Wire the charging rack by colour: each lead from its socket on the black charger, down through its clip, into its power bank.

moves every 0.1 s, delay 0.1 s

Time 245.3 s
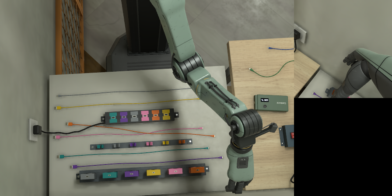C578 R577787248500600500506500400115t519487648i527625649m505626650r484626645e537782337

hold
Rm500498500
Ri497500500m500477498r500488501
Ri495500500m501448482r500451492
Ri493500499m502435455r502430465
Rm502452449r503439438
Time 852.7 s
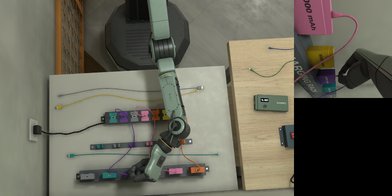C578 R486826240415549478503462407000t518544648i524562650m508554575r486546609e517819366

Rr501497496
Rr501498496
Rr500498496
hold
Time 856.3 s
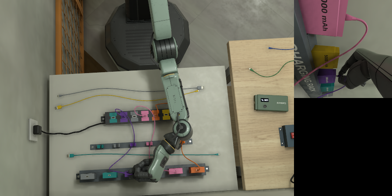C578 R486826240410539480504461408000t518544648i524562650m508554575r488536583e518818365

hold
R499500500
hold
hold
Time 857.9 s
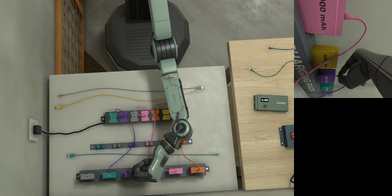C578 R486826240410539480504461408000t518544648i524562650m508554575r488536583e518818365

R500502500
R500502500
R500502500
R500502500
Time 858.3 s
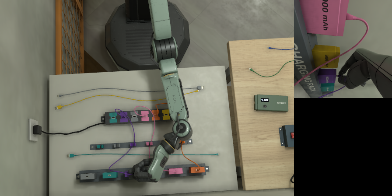C578 R486827240410539480504461408000t518544648i524562650m508554575r488536583e518818365

hold
hold
R498502500499500497500
R498502500497500493500
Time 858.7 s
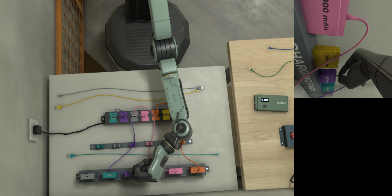C578 R486827240411540479503460408000t518544648i524562650m508554575r488536583e518818365

R498502501498500493500
R498502501500500495500
R500503500500500502500
R502504500500500510500
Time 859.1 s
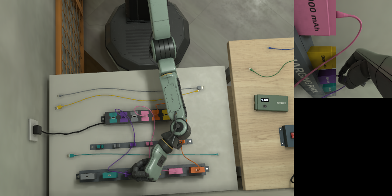C578 R486827240412542478502458409000t517544648i524562650m508554575r488536583e518819366

R504505500500500513500
R504505500499500513500
R502504500499500508500
R500503500500500502500
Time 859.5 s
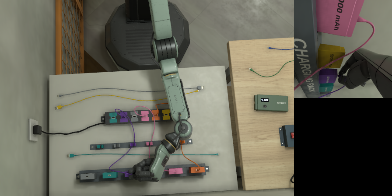C578 R487827240407529478508458410000t517544648i524562650m508554575r488536583e519819366

R498501500501500495500
R497500500501500490500
R498501500501500492500
hold
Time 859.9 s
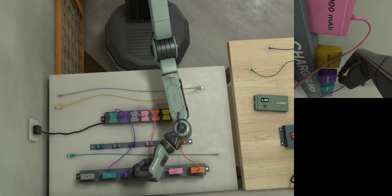C578 R486827240410538479504458409000t517544648i524562650m508554575r488536583e518819366

hold
hold
R500502500499500497500
R499502500499500493500
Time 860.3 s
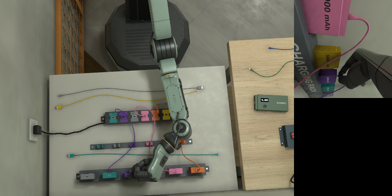C578 R486827240411541478503457410000t517545648i524562650m508554575r488536583e518819366

R499502500500500493500
R499502500500500495500
R500503500500500502500
R502505500500500510500
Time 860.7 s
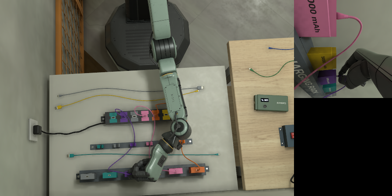C578 R486827240413544478501457410000t517545648i524562650m508554575r488536583e518819366

R504506500499500513500
R503506500499500513500
R502505500500500508500
hold
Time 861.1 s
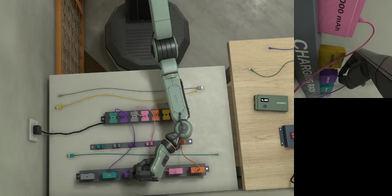C578 R487827240407528478508457410000t517545648i524562650m508554575r488536583e519819366

R499501500501500495500
R497500500501500489500
R496500500501500486500
R497500500501500487500
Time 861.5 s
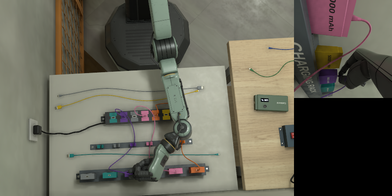C578 R486827240412543478501457410000t517545648i524562650m508554575r488536583e518819366

R498501500501500492500
hold
R502503500500500505500
R503504500499500511500
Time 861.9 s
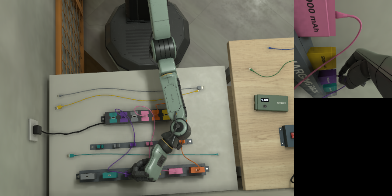C578 R486827240413544478501457410000t517545648i524562650m508554575r488536583e518819366

R504505500499500514500
R503505500500500513500
R502504500500499508500
R501503500500499502500
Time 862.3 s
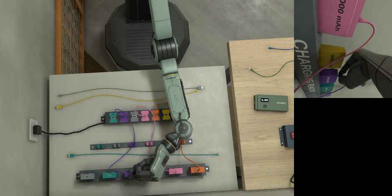C578 R487827240407528478508457410000t517545648i524562650m508554575r488536583e519819366

R499501500500500495500
R497500500501500490500
R498501500501500492500
hold
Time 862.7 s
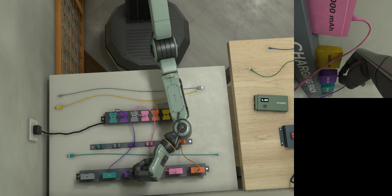C578 R486827240410538478504457410000t517545648i524562650m508554575r488536583e518820366

hold
hold
hold
Rr500501496
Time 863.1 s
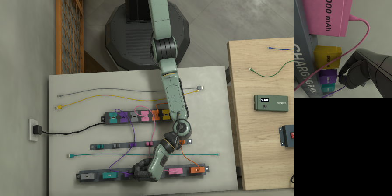C578 R486827240410538478504457410000t517545648i524562650m508554575r488536583e518819366

hold
hold
Rr500502497
hold
Rr500502498
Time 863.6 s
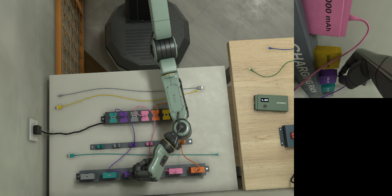C578 R486827240410538478504457410000t517545648i524562650m508554575r488539577e518819366

hold
hold
Rt507521492i502505501r500502498
hold
Rt506519493i501502500r500502498
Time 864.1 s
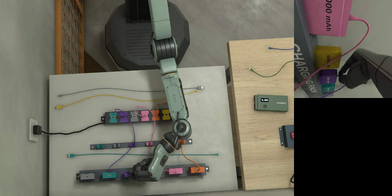C578 R486828240410538478504457410000t518554645i526571653m508554575r488541575e518820366

Rt504510496i500494498r499502498
Ri500494498
Ri501496499r500502498
Rt504509496i501497499r500502498
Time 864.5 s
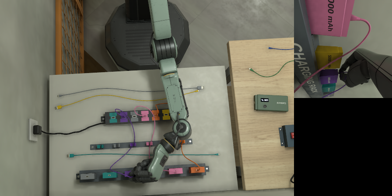C578 R486828240410538478504457410000t519556644i527573653m508554575r487543572e518820366

hold
hold
hold
R500498500
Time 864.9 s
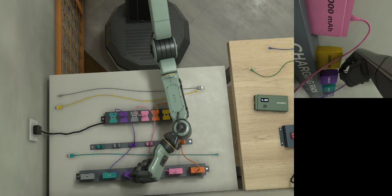C578 R486828240410538478504457410000t521558643i528574653m508554575r487544571e518820366

R500496500
R500495500
R500495500
hold
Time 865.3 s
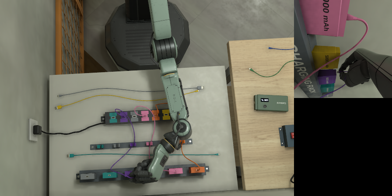C578 R487826240410538478504457410000t521558643i528574653m508554575r487544571e518819366

hold
hold
R499500501500498500500
R498500503499496500500
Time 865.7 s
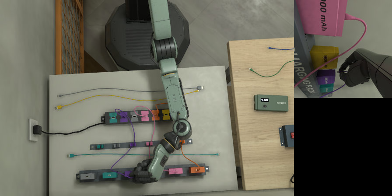C578 R486826240411538476506457410000t521558643i528574653m508554575r487544571e518820367

R497501505498493501500
R497501506498491502500
R497502507498491502500
R497501507497491501500
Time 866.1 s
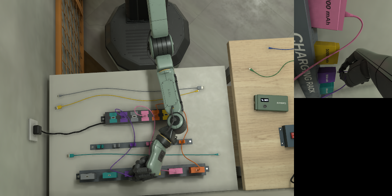C578 R485826242413535465517455412000t521558643i528574653m508554575r487544571e514830374

R497502506497492501500
R497502504498494501500
R499502502499496501500
hold
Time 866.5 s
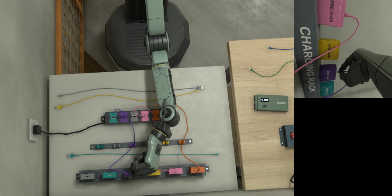C578 R485827244417533456526452416000t521558643i528574653m508554575r487544571e511835380

hold
hold
R500501500
hold
R500501499
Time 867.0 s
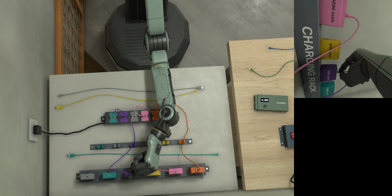C578 R485827244417533455526452416000t521558643i528574653m508554575r487544571e511836380

R500501499
hold
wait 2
R500500501
hold
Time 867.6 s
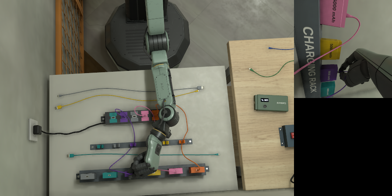C578 R485828244417533456526452416000t521558643i528574653m508554575r487544571e511835380

hold
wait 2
R500501500
R500502500
hold
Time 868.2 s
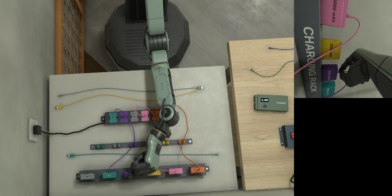C578 R485828244417533456526452416000t521558643i528575653m508554575r487544571e511836380

R500502500
hold
R499502500
R499503500
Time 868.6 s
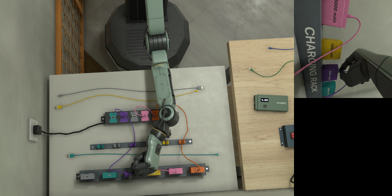C578 R485828244417533455526452416000t520559643i528575653m508554575r487544571e511836380

hold
hold
hold
R500500499
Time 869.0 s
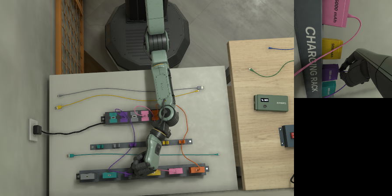C578 R485829244417533455526452416000t520559643i528575653m508554575r487544571e511836380

R500498499
R500497500
R500495500
hold
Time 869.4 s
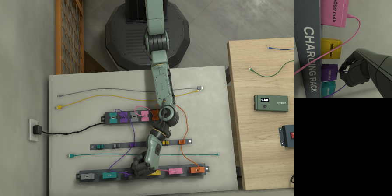C578 R485827244417533456526452416000t521559643i528575653m508554575r487544571e511836380

hold
hold
R500500500501501502500
R500501500501501503500
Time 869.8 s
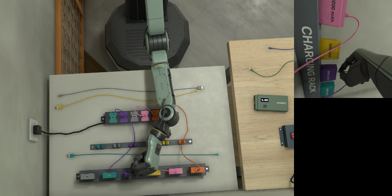C578 R484827244416532456526453416000t521559643i528575653m508554575r487544571e511835379

R500501500500501504500
R500501501500501505500
R501501500
R501501500
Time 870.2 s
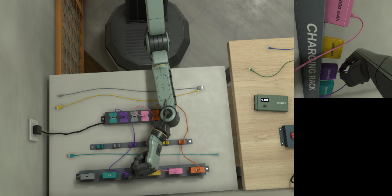C578 R484828244414528457528455415000t521559643i528575653m508554575r487544571e512835379

R500500500
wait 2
R500501500
R500502500
hold
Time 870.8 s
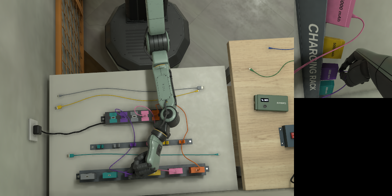C578 R484828244414528457528455415000t521559643i528575653m508554575r487544571e512835380

R500501500
R500502500
hold
hold
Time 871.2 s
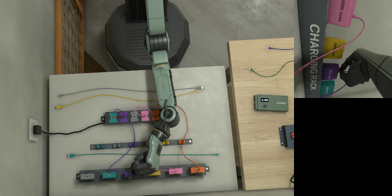C578 R485828244414527457528455415000t520559643i528575653m508554575r487544571e512835380

hold
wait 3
R500502499
hold
hold
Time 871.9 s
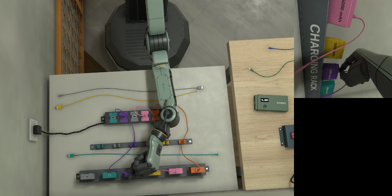C578 R485828244414527457528455415000t520559643i528575653m508554575r487544571e512835379

hold
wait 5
R500502500
hold
hold
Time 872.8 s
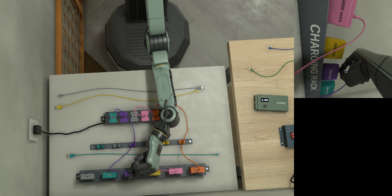C578 R485829244414527457528455415000t520559643i528575653m508554575r487544571e512835379

hold
R500503500
hold
R500504500
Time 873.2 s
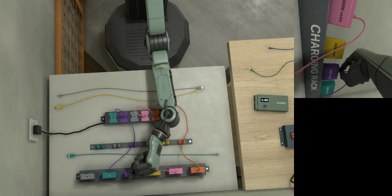C578 R485829244414527457528455415000t520559643i528575653m508554575r487544571e512835380

R500504499501500500500
hold
hold
R499503500
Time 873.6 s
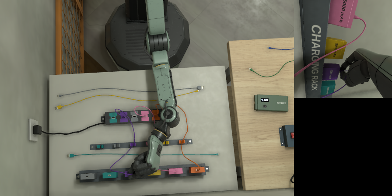C578 R485829244414528457528455415000t520560642i528576653m508554575r487544571e512835379

hold
hold
Rt508506497i500495499r500501499
Rt511509495i501497499
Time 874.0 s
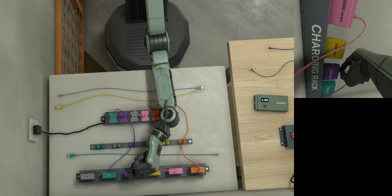C578 R485829244414528457528455415000t520560642i528576653m508554575r487545571e512835380

Rt510511494i501499499
Rt509512494
Rt507511494i501497499
hold
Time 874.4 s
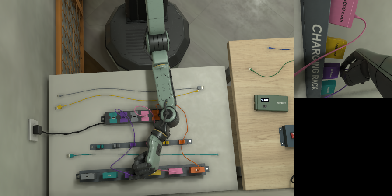C578 R484829244414528457528455415000t526565640i530581653m508554575r487545570e512835380

hold
hold
hold
R500502500
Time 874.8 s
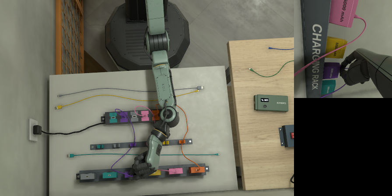C578 R484829244414528457528455415000t527566640i531582653m508554575r487545570e512835380

hold
R500502501
R499502501
R499502501
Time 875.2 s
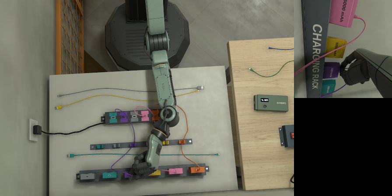C578 R484829244414528457528455415000t528567639i531583653m508554575r487545570e512836380

R499502501
R499502501
hold
hold
